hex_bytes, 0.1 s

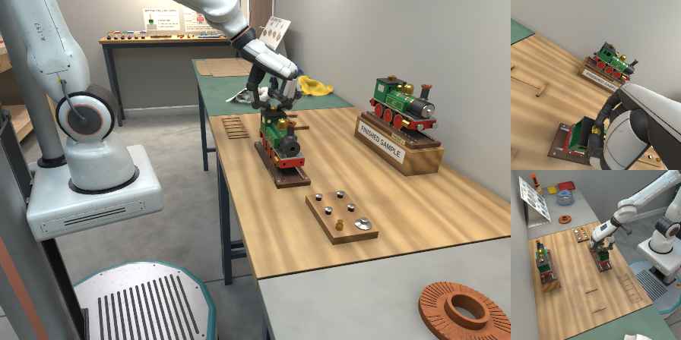R 53 287 842, -1 100 0, 100 1 -1, 6, tips 25 47 154, 25 84 156, 9 64 89, -15 61 80, -31 60 72. Base. Camera 1260, 0 48 88, 100 -1 0

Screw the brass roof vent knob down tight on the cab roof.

8008008007F77FE933FFF800800800800800800800800800800800800800800800800800800
